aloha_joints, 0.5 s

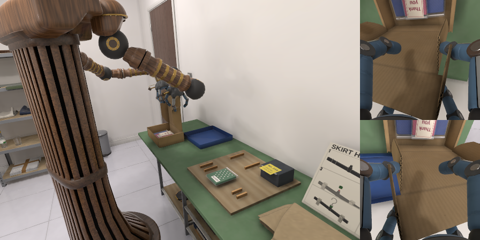R joints 37 56 -86 104 48 -81 37, 712 -15 301, 29 24 -93, 85 38 37, 102, tips 0 -61 179, 60 0 179, 0 60 179, -60 0 179. L joints 39 66 -82 74 84 -78 -44, 800 173 301, 1 -38 -92, -26 89 -37, 101, tips 0 61 179, 60 0 179, 0 -59 179, -60 0 179. Torso joints 539. Base. Camera -478 -1098 710, 71 63 -32, 64 -76 -8
[0.689, 1.154, -1.433, 1.290, 1.460, -1.363, -0.776, 0.51, 0.000, 0.061, 0.179, 0.060, 0.000, 0.179, 0.000, -0.059, 0.179, -0.060, 0.000, 0.179, 0.641, 0.972, -1.495, 1.812, 0.839, -1.408, 0.647, 0.52, 0.000, -0.061, 0.179, 0.060, 0.000, 0.179, 0.000, 0.060, 0.179, -0.060, 0.000, 0.179, 0.539, 0.000, 0.000, 0.000]

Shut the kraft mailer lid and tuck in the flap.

[0.904, 1.020, -1.429, 1.494, 1.460, -1.297, -1.030, 0.50, 0.000, 0.057, 0.178, 0.060, 0.000, 0.179, 0.000, -0.060, 0.179, -0.060, 0.000, 0.179, 0.734, 0.919, -1.664, 2.012, 0.566, -1.326, 0.614, 0.50, 0.000, -0.058, 0.179, 0.060, 0.001, 0.179, 0.000, 0.060, 0.179, -0.060, 0.000, 0.179, 0.538, 0.000, 0.000, 0.000]
